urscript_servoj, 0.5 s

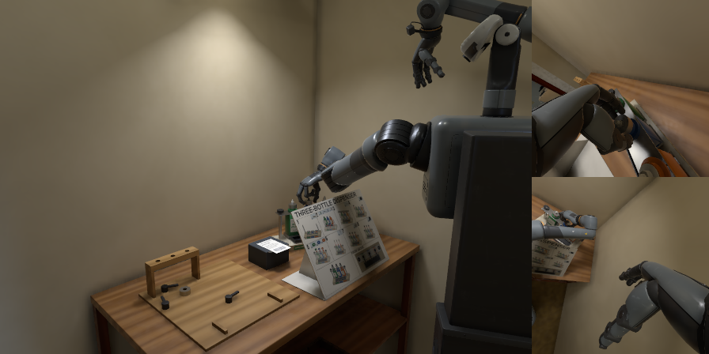R joints 143 30 -81 62 -69 105 -149, 387 117 690, -7 -39 -92, 89 39 -23, 96, tips 17 -13 122, 29 106 123, 6 107 125, -18 107 121. L joints 38 44 -23 59 21 -111 121, 570 544 188, 0 0 -100, 54 -84 0, 40, tips 17 -19 123, 26 -75 125, 6 -75 124, -13 -40 66. Torso joints 790. Base. Camera -967 267 653, 93 29 -23, 29 -96 -1
servoj([2.4976, 0.5277, -1.4080, 1.0835, -1.2035, 1.8242, -2.5995]) # right
rq_move(0) # right
set_thumb([0.017, -0.013, 0.122]) # right
set_index([0.029, 0.106, 0.123]) # right
set_middle([0.006, 0.107, 0.125]) # right
set_ring([-0.018, 0.107, 0.121]) # right
servoj([0.6680, 0.7698, -0.4010, 1.0289, 0.3606, -1.9303, 2.1079]) # left
rq_move(149) # left
set_thumb([0.017, -0.019, 0.123]) # left
set_index([0.026, -0.075, 0.125]) # left
set_middle([0.006, -0.075, 0.124]) # left
set_ring([-0.013, -0.040, 0.066]) # left
set_torso([0.790])
set_base([0.000, 0.000, 0.0000])

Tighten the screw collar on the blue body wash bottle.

servoj([2.4953, 0.5282, -1.4086, 1.0825, -1.2038, 1.8232, -2.6016]) # right
set_index([0.029, 0.106, 0.124]) # right
servoj([0.7196, 0.7408, -0.4034, 0.9407, 0.3593, -1.9560, 2.1613]) # left
rq_move(148) # left
set_index([0.026, -0.076, 0.125]) # left
set_base([0.000, 0.000, -0.0003])
